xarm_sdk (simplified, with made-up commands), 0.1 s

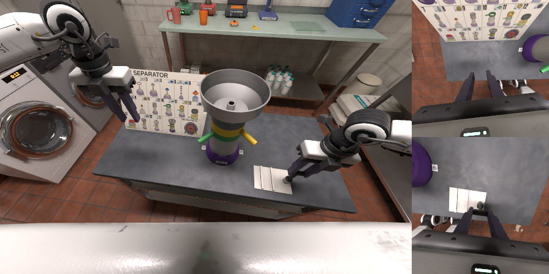R 327 -338 107, 0 0 -100, -17 -99 0, 43. L 467 256 249, 1 0 -100, -3 -100 0, 35. Base. Camera 143 0 589, 58 0 -81, 0 -100 0
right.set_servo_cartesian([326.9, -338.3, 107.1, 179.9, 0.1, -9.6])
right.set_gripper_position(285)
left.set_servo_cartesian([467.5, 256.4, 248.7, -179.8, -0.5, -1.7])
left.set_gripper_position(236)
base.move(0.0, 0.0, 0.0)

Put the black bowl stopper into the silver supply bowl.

right.set_servo_cartesian([326.9, -338.3, 118.6, 180.0, 0.2, -9.6])
right.set_gripper_position(221)
base.move(0.0, 0.1, 0.0)
